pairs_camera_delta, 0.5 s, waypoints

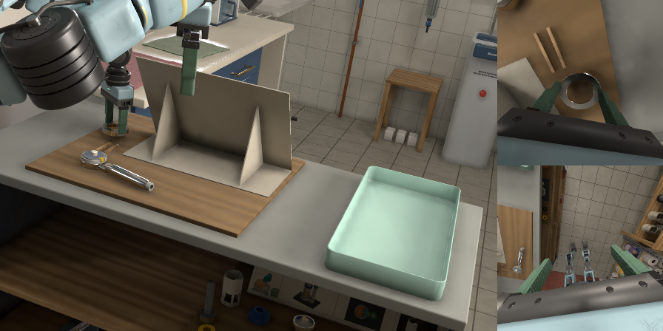R -94 -142 1049, -13 90 41, 5 41 -91, 110. L -373 -115 1871, -12 91 40, -57 -39 72, 72. Base. Camera 754, 13 -91 -40

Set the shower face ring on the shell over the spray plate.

R: position x=+0 y=-1 z=+0 | L: position x=-52 y=-35 z=-47 rotation rx=+4.1 ry=-31.2 rz=-13.9 grip=-10 | base forward=+1 left=+0 turn_left=+0.0
